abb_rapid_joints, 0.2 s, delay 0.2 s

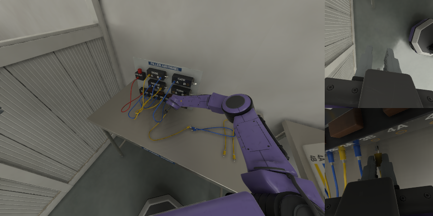R joints 97 23 50 67 59 40 -80, 731 -205 75, 63 -5 -78, -55 -73 -40, 13. L joints 135 62 53 51 -22 -120 -17, 535 566 382, 19 -19 -96, -71 -71 0, 25. Torso joints 824. Base. Head -11 46. Camera 130 -15 691, 68 -13 -72, -19 -98 0
T_ROB_R: MoveAbsJ [96.6,23.4,49.6,67.1,58.7,40.4,-80.1], vmax, fine, tool0;
T_ROB_R: g_MoveTo 12.6;
T_ROB_L: MoveAbsJ [135.1,62.1,52.9,51.2,-22.3,-120.0,-17.2], vmax, fine, tool0;
T_ROB_L: g_MoveTo 24.8;
Set_torso [824.2];
Set_base [0.0,0.0,0.0];
Set_head [-11.1,45.9];

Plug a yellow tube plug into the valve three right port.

T_ROB_R: MoveAbsJ [94.8,22.4,50.0,64.1,59.6,39.0,-81.1], vmax, fine, tool0;
T_ROB_R: g_MoveTo 0.0;
T_ROB_L: MoveAbsJ [135.1,62.0,52.9,51.1,-22.3,-120.1,-17.2], vmax, fine, tool0;
Set_head [-11.0,45.9];
